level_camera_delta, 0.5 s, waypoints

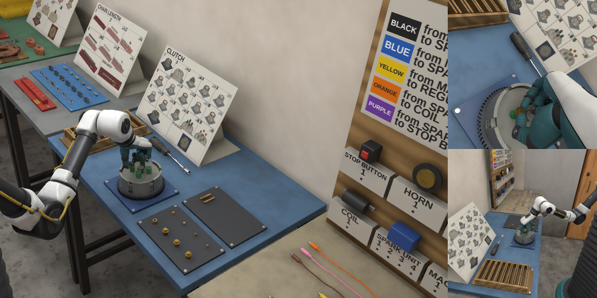R -219 902 1195, -3 100 -7, 44 7 89, 1, tips 18 35 107, 18 58 108, 6 43 74, -10 40 66, -22 39 59. Base. Camera 1852, 4 57 82, 100 -7 0

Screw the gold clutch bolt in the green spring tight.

R500500501500501500499t501506496i502490495m500500497r500500497l501500497
